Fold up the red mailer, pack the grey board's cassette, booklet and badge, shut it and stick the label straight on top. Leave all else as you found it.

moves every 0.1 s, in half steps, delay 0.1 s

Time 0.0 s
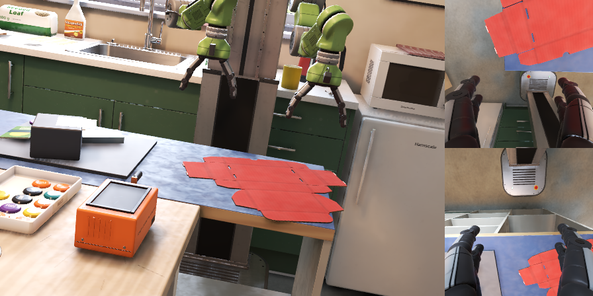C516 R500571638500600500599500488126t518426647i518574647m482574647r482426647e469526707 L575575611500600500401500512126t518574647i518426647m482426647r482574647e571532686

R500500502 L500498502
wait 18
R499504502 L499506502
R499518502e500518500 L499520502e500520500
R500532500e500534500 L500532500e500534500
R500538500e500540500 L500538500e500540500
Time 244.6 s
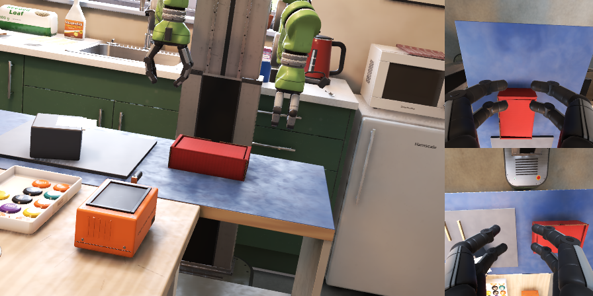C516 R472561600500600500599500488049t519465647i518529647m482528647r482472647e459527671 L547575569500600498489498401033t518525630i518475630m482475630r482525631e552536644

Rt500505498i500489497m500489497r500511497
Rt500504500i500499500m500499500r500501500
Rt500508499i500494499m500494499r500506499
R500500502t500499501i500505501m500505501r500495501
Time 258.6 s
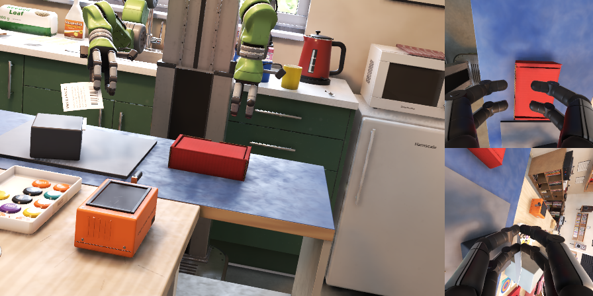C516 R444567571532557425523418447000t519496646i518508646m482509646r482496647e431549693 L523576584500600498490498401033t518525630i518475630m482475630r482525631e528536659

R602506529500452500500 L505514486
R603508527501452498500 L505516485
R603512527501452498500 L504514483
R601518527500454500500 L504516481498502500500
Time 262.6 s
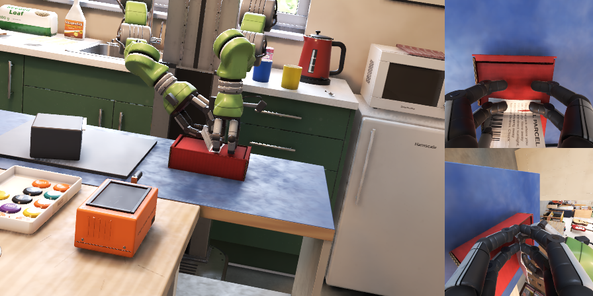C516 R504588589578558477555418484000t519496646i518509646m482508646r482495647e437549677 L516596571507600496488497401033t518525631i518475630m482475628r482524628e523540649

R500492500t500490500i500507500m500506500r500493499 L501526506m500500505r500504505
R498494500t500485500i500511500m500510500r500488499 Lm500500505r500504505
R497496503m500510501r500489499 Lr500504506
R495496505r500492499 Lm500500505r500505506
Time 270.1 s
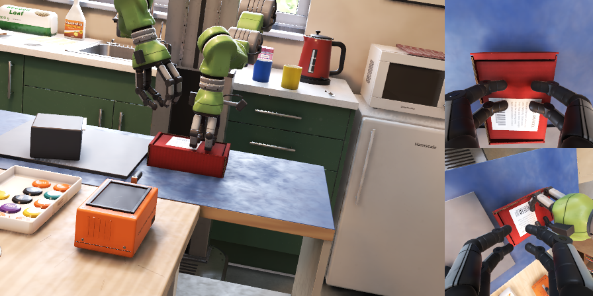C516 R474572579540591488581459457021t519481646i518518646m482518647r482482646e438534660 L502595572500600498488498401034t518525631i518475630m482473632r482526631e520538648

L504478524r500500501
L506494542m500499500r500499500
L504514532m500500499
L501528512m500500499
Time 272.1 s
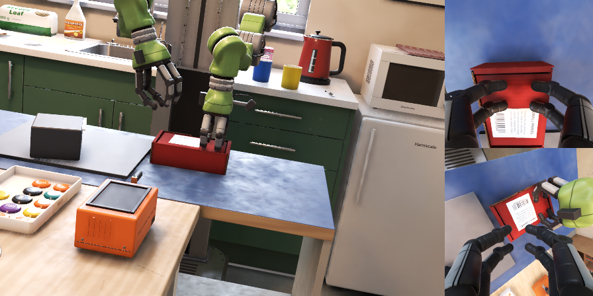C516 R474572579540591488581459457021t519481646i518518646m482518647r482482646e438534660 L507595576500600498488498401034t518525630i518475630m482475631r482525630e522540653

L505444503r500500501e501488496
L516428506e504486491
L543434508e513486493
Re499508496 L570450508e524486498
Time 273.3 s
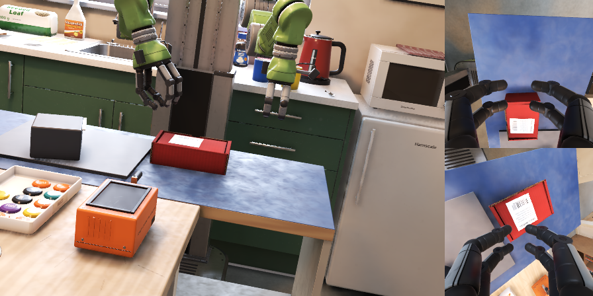C516 R474572579540591488581459457021t519481646i518518646m482518647r482482646e438535660 L544571579499600498488498401034t518525631i518475631m482475631r482525631e535533653

hold
hold
hold
R467488516 L467504500
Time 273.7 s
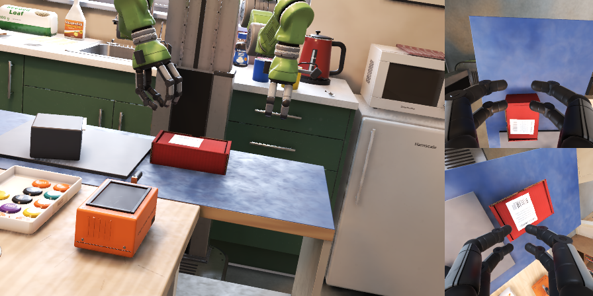C516 R474572579540591488581459457021t519481646i518518646m482518647r482482646e438535660 L544571579500600498488498401034t518525631i518475631m482475631r482525631e535533653

R433478530 L434512497500498500500
R419474538 L409516497500496500500
R418474536 L396518496500496500500
R433480529 L411514497498496500500
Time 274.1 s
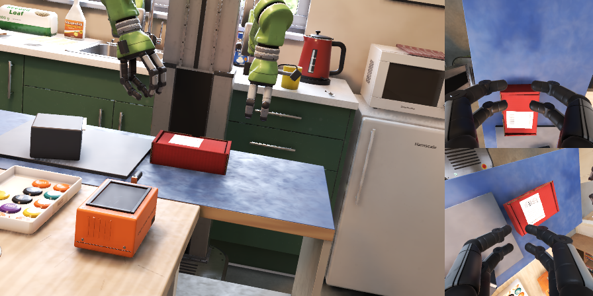C516 R458567586540591488580458458021t519481646i518518646m482518647r482482646e432535666 L526575578500600498490498400034t518525631i518475631m482475631r482525631e528534653

R452484522 L434512497
R462488520 L444510497500498500500
R463488517 L448510496500498500500
R467488516 L446510499
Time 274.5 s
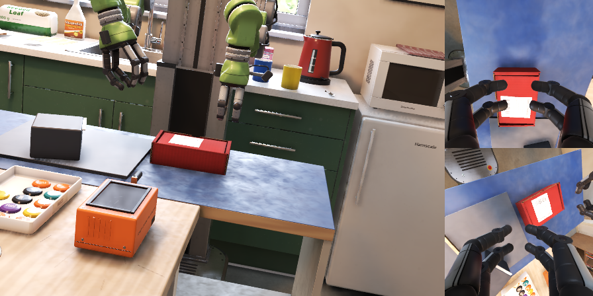C516 R449564590540591488580459457021t519481646i518518646m482518647r482482646e429534670 L512578576501600498492498400034t518525631i518475631m482475631r482525631e524534652

R473490515 L444510499499498502500
R474492512500500500500 L444510499
R478492511 L442514499500498500500
R486494510 L432532500500498500500
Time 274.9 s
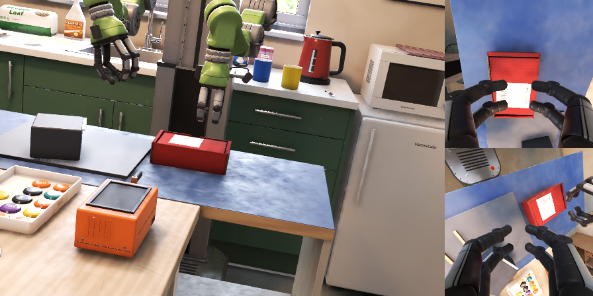C516 R443562592540591488580458457021t519481646i518518646m482518647r482482646e428533671 L500580576500600498494498400034t518525631i518475631m482475631r482525631e519534650

L426548501
L447556502
L478556501
L495546503
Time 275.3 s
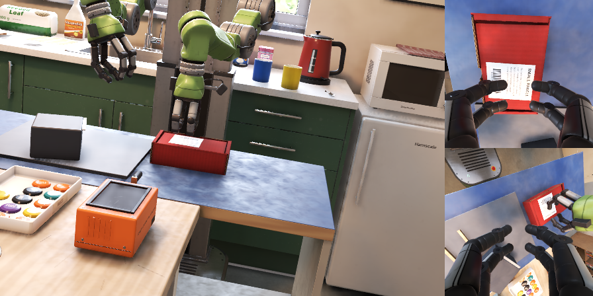C516 R442562592540591488580459457021t519481646i518518646m482518647r482482646e427533672 L488592576501600499494499400034t518525631i518475631m482475631r482525631e515536649

L501530504
L503522503
L503520503
R500500500 L503514505
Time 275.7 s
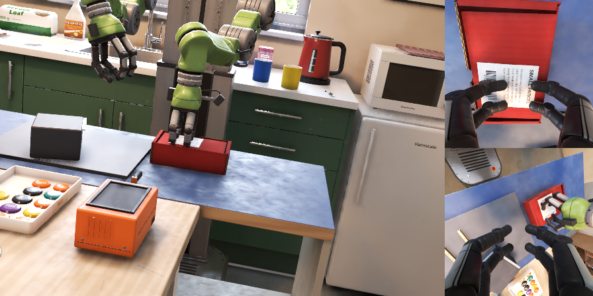C516 R442561593540591488580459458021t519481646i518518646m482518647r482482646e427533672 L488596576500600497494497400034t518525630i518475630m482475630r482525630e515537650

L503504503
L503492503
L503478503t500500501
L503468503
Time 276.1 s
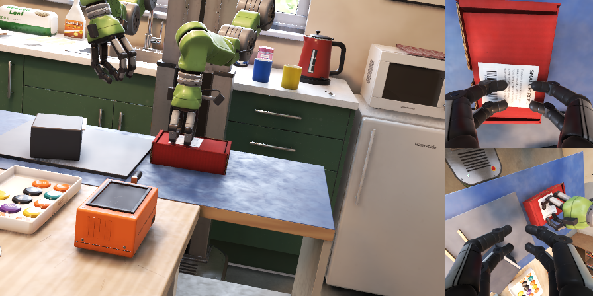C516 R442562592540591488580459457021t519481646i518518646m482518647r482482646e427533671 L488594576500600498494498400034t518526631i518475630m482475631r482525631e515537650

L502468508
L502482526
L504496540
L503514528
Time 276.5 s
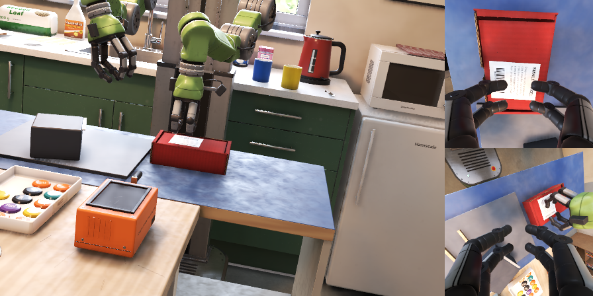C516 R442562593540591488580459457021t519481646i518518646m482518647r482482646e427533672 L488590580500600497494497400034t518525631i518475631m482475631r482525631e516537654

L500526510
L500530502
L502528501
L500522502
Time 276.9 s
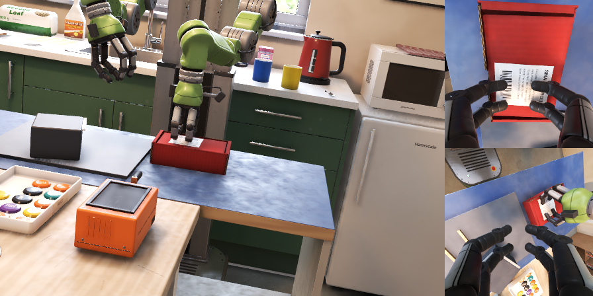C516 R442562592540591488580459457021t519481646i518518646m482518647r482482646e427533671 L488596581500600498494498400033t518525630i518475631m482475631r482525630e516539655

L501520504
L501514504r500501501
L501504504
L501490504t500501501
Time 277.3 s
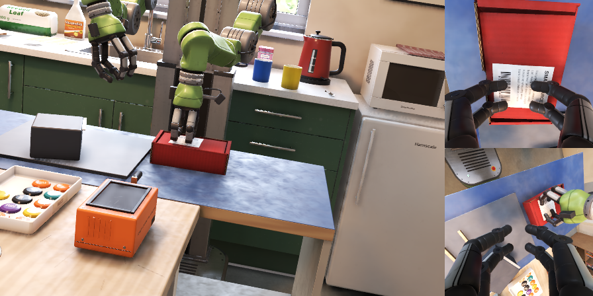C516 R442562593540591488580459457021t519481646i518518646m482518647r482482646e427533671 L488596581500600497494497400033t518525630i518475630m482475630r482525630e516539655

L501478504
L501468504
L501470506
L501482504
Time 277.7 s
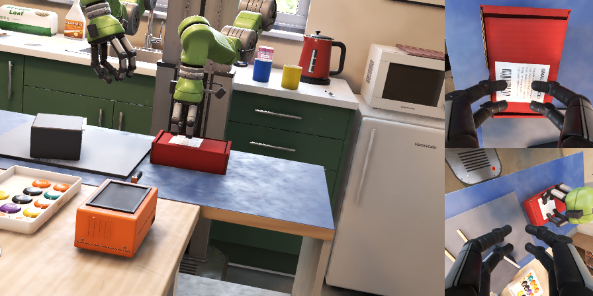C516 R442562592540591488580459457021t519481646i518518646m482518647r482482646e427533671 L488591581500600497494497400034t518526631i518475630m482475631r482526631e516538655

hold
L502498500
hold
hold
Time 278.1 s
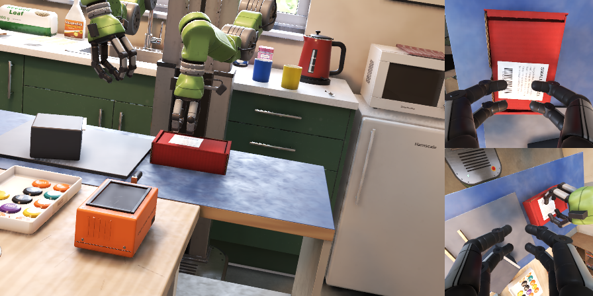C516 R442562592540591488580459457021t519481646i518518646m482518647r482482646e427533671 L489590581500600498494498400034t518526631i518475631m482475631r482526631e516537654

hold
R501496506
R502496508
L501500504
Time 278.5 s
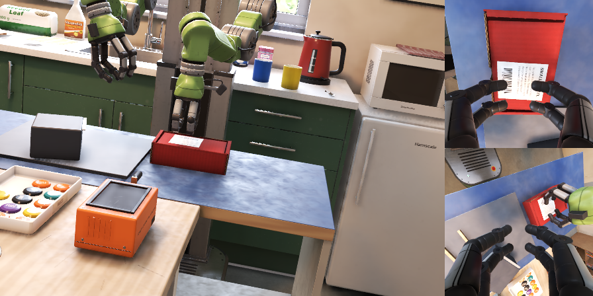C516 R442561593540591488580459457021t519481646i518518646m482518647r482482646e427533672 L489590581500600498494498400034t518526631i518475631m482475631r482526631e516537655

hold
R500498502
R500498502
L505498503
L520498506
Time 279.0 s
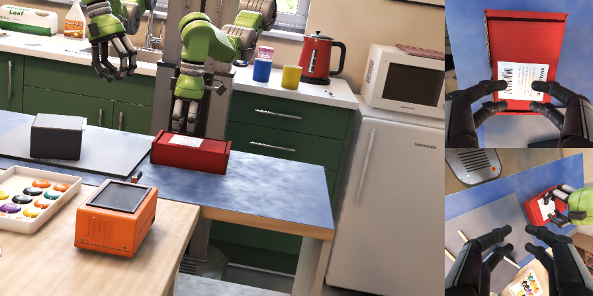C516 R442561593540591488580459457021t519481646i518518646m482518647r482482646e427533672 L489590581500600498494498400034t518526631i518475630m482475631r482526631e516537655

L535500508
L526512506
L509526504
L500528502
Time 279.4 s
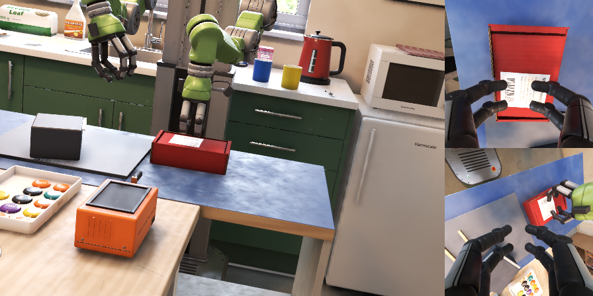C516 R442561593540591488580459457021t519481646i518518646m482518647r482482646e427533672 L494592582500600498494498400034t518526631i518475631m482475631r482526631e518539657

L500526500
L500524502
L501520504
L501514506t500501501
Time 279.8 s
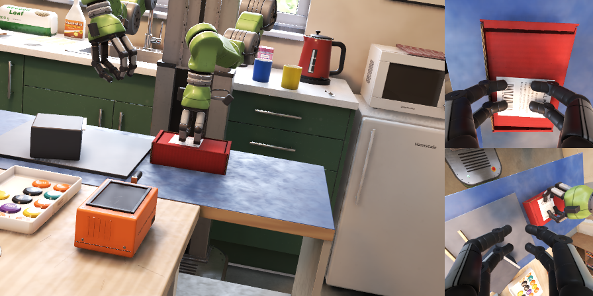C516 R442561593540591488580459457021t519481646i518518646m482518647r482482646e427533672 L494596582500600497494497400033t518525630i518475630m482475630r482525630e518540657

L501504504
L501490504i500499501
L501478504i500499501
L501468504
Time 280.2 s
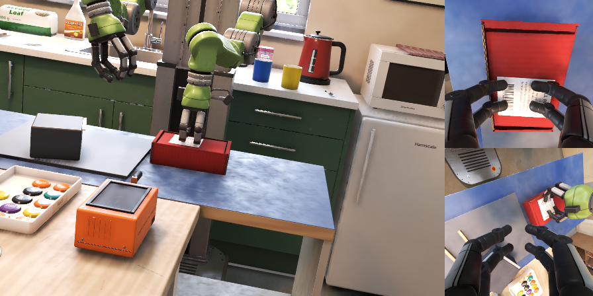C516 R442562593540591488580459457021t519481646i518518646m482518647r482482646e427533672 L494595582500600498494498400034t518525631i518475631m482475631r482525631e518539657

L500470502
L498480484
L498494467
L500512473
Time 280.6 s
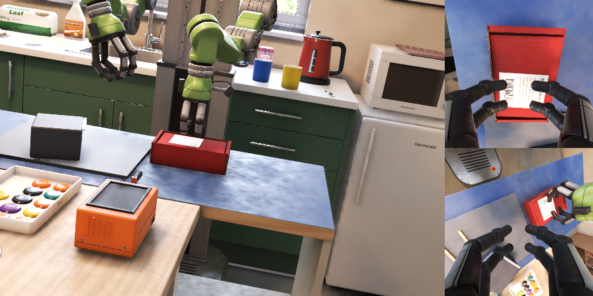C516 R442561594540591488580459457021t519481646i518518646m482518647r482482646e427533672 L493590580500600498494498400035t518526631i518475631m482475631r482526631e517537653

L500526492
L500528502
L501524504
L501522504
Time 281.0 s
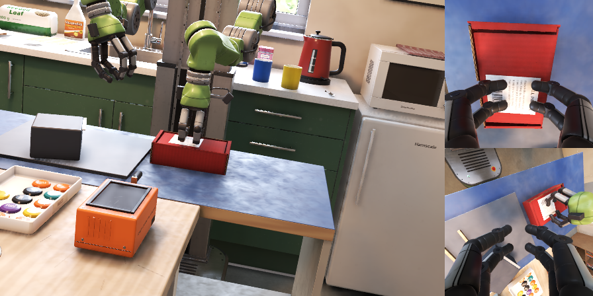C516 R442562593540591488580459457021t519481646i518518646m482518647r482482646e427533672 L493595577500600498494498400035t518526631i518475631m482475631r482525631e517538652

L501522506
L501514506
L501504504
L501492504
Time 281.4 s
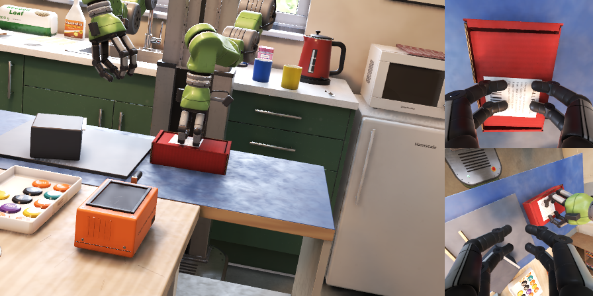C516 R442561594540591488580459458021t519481646i518518646m482518647r482482646e427533672 L493596577500600497494497400034t518525630i518475630m482475630r482525630e517538652

L501478504t500500501
L501466504
L501460506
L510442508
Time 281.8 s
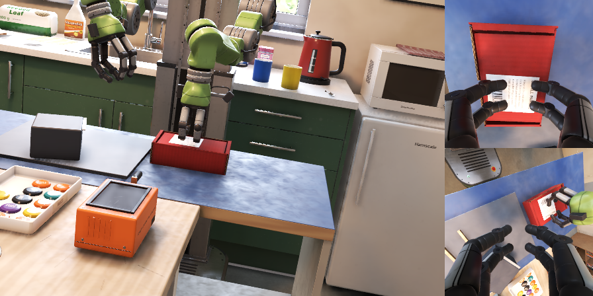C516 R442561593540591488580459457021t519481646i518518646m482518647r482482646e427533672 L493591577500600498494498400035t518525631i518474631m482475631r482526631e517536652

L525426508
L556436511
L586456516
L602468521
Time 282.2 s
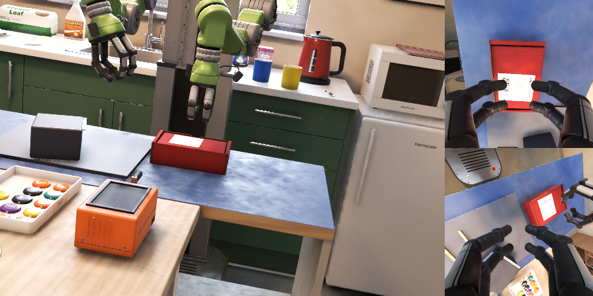C516 R442561593540591488580459457021t519481646i518518646m482518647r482482646e427533672 L502578579500600497494497400035t518525631i518474631m482475631r482526631e522533655

L604472522
L605474524
L600474523
L587478520
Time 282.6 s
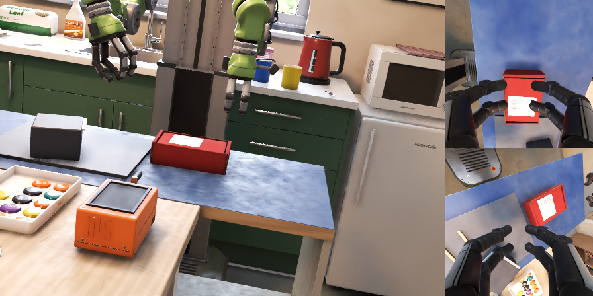C516 R443561593540591488580459457021t519481646i518518646m482518647r482482646e427533672 L524572583499600497494497400035t518525631i518474631m482475631r482526631e529532659

L568484517
L539490509
Le501482506
L500498502
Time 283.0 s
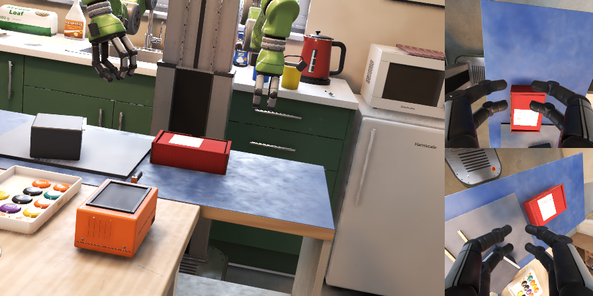C516 R442561593540591488580459457021t519481646i518518646m482518647r482482646e427533672 L536569586499600498494498400035t518525631i518474631m482475631r482526631e532530661

hold
hold
hold
hold
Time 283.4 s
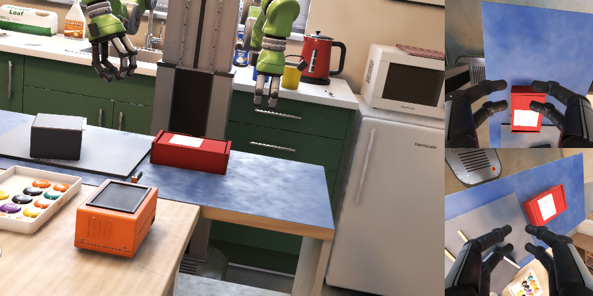C516 R442561593540591488580459457021t519481646i518518646m482518647r482482646e427533672 L536569586500600498494498400035t518525631i518474631m482475631r482526631e532530661

hold
hold
hold
hold
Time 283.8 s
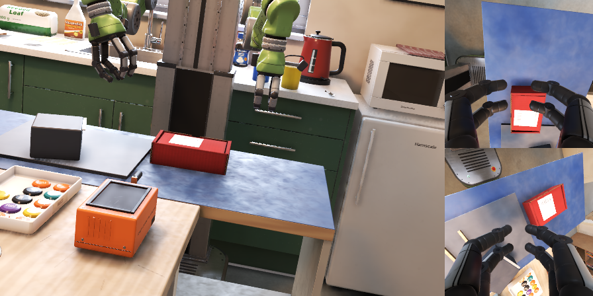C516 R442561593540591488580459457021t519481646i518518646m482518647r482482646e427533672 L536569586500600498494498400035t518525631i518474631m482475631r482526631e532530661

hold
hold
hold
hold
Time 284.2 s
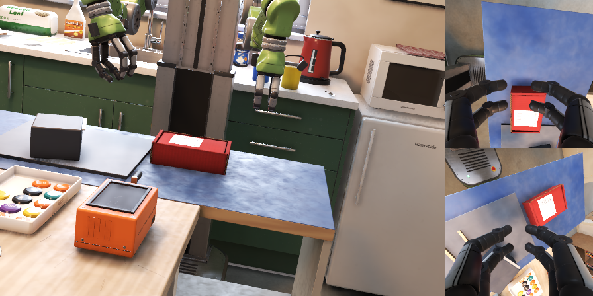C516 R442561593540591488580459457021t519481646i518518646m482518647r482482646e427533672 L536569586500600498494498400035t518525631i518474631m482475631r482526631e532530661

done
